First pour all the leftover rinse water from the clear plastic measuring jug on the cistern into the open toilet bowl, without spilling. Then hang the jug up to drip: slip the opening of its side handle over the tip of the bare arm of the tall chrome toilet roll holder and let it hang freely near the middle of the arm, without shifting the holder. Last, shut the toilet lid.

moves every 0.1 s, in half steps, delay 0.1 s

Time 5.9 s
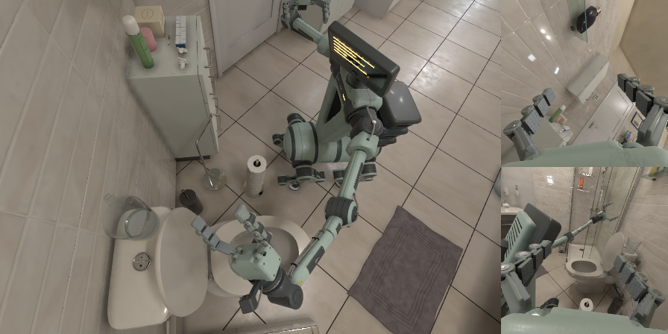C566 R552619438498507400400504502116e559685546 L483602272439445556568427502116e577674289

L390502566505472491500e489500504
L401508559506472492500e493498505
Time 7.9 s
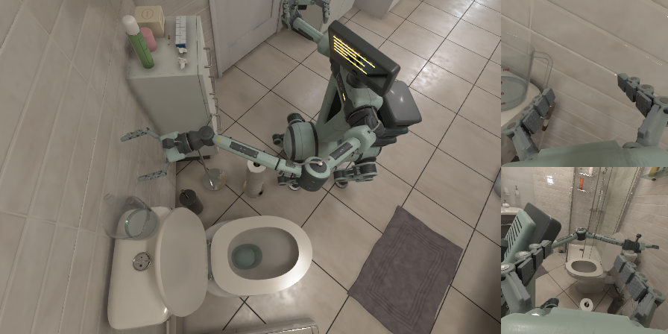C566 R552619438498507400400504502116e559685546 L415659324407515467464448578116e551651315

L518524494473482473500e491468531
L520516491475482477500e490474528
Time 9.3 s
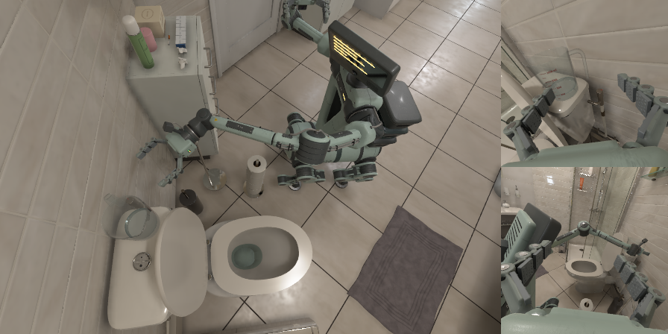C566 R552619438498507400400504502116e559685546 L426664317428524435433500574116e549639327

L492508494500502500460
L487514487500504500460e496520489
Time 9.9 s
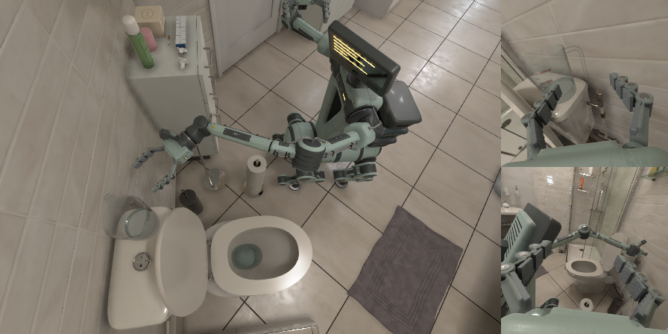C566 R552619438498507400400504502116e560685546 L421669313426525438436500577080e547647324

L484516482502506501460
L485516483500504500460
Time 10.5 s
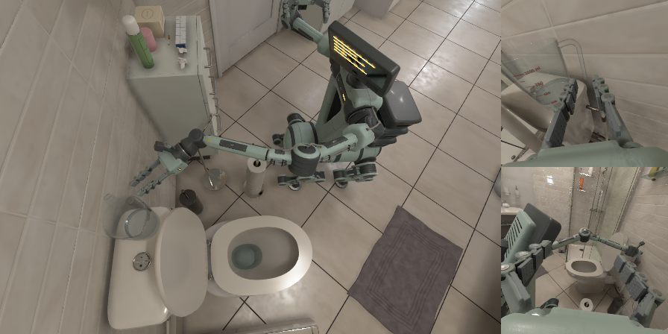C566 R552619438498507400400504502116e559685546 L416674308423525441439500579030e546651323

L472514477
L468516476499502502500
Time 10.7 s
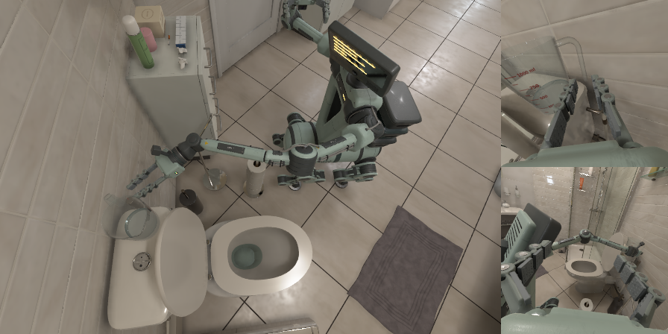C566 R552619438498507400400504502116e559685546 L412676305423525442440500580030e543655325

L464514474
L466512472
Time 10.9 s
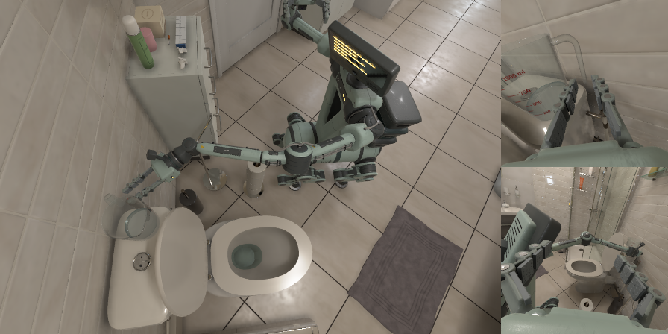C566 R552619438498507400400504502116e559685546 L408678302422524442440500580030e540658329

L472510477
L477510481
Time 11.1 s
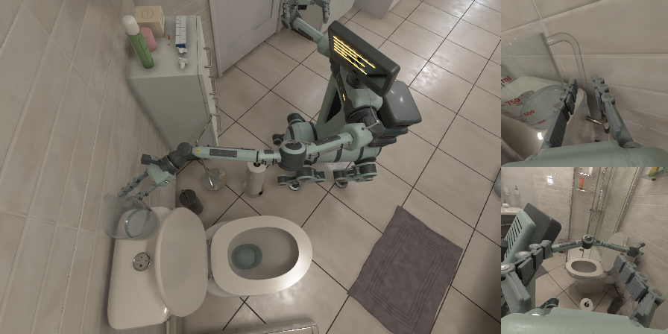C566 R552619438498507400400504502116e559685546 L405679299422524442440500580030e538662333

L485506490
hold
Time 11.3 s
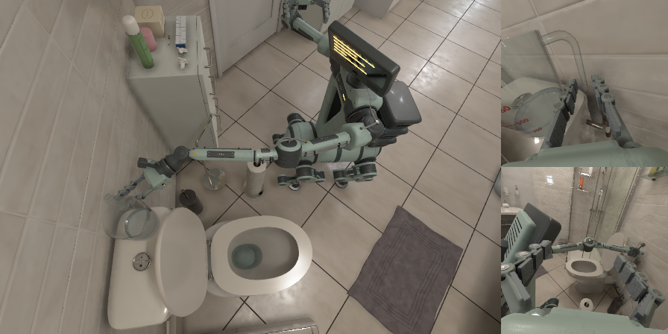C566 R552619438498507400400504502116e559685546 L403680298422524442440500580030e536664336

hold
L500498500500500500470
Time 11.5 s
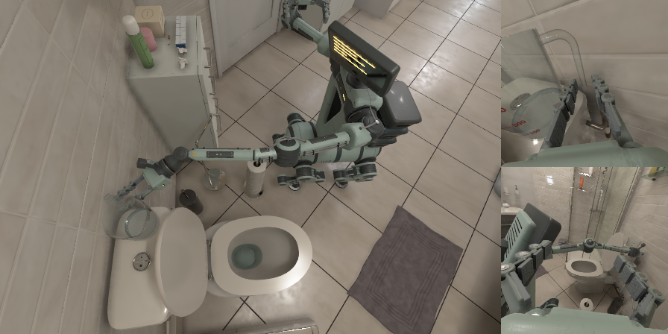C566 R552619438498507400400504502116e559685546 L403680298422524442441500580030e536664337

hold
hold
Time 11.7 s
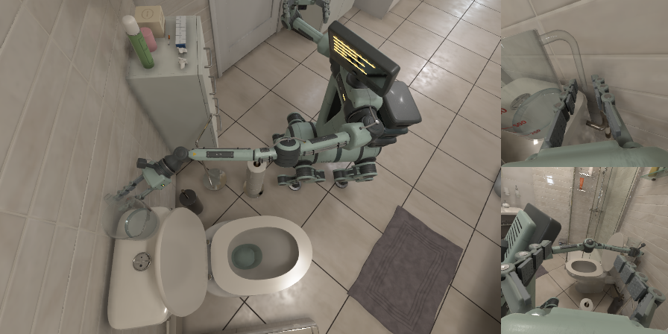C566 R552619438498507400400504502116e559685546 L403680298422524442441500580030e536664337

hold
hold
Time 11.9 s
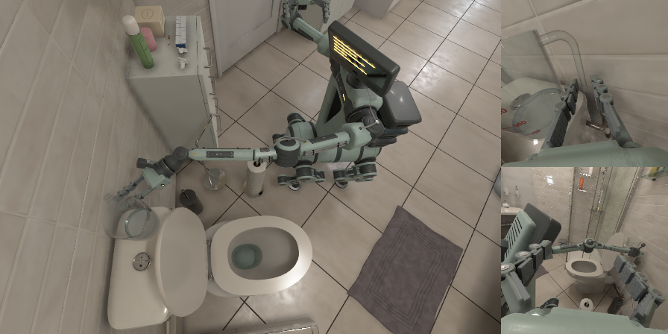C566 R552619438498507400400504502116e559685546 L403680298422524442441500580015e536664337

hold
hold
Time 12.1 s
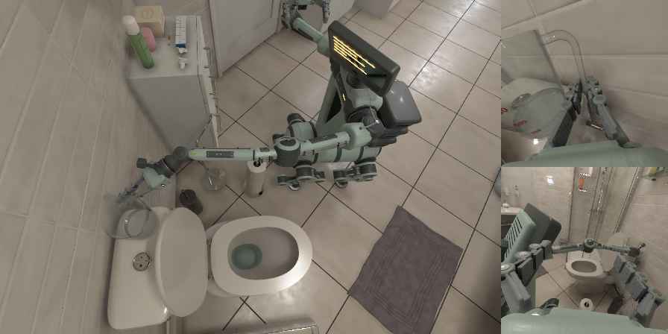C566 R552619438498507400400504502116e559685546 L403679298422524442440501580011e536664337

hold
hold
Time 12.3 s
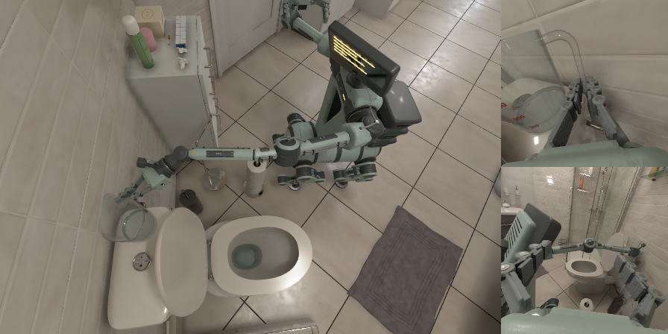C566 R552619438498507400400504502116e559685546 L403679298422524442440501580009e535664337

hold
L502484504
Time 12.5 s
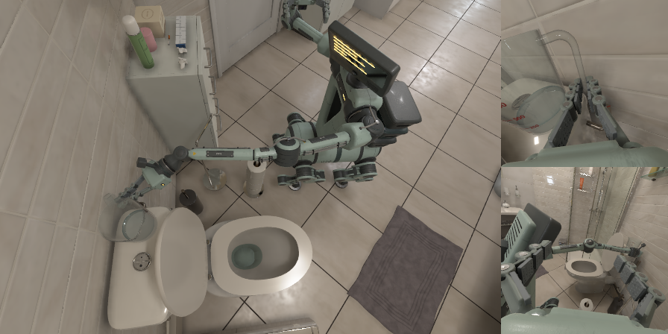C566 R552619438498507400400504502116e559685546 L403679298422524442440501580009e535664337

L504468511
L510458529
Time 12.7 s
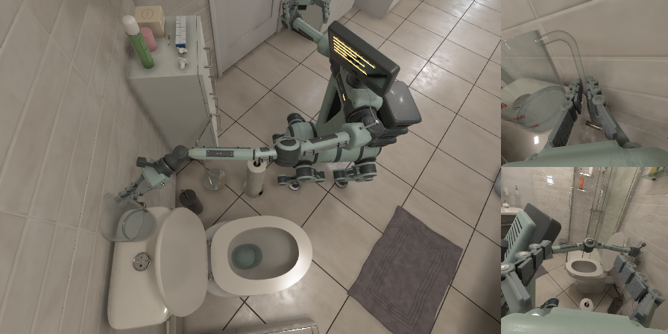C566 R552619438498507400400504502116e559685546 L403677299422524442440499580009e536662336

L515460548
L520464568e516454490
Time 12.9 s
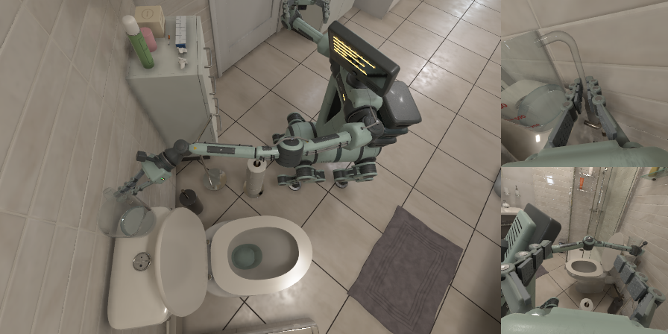C566 R552619438498507400400504502116e559685546 L405672304422524442440499580009e538658334

L526468580e516452493
L533470586e515458494
